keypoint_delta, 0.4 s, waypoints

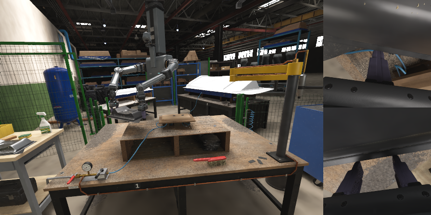R -560 387 1488, -3 100 3, -54 1 -84, 60. L -196 390 1253, 4 100 -2, 53 0 85, 0. Base. Camera 1507, -2 24 97, 100 6 0

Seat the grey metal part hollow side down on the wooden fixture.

R507498494505500489511499497 L492496505493501508488501500 B501513519
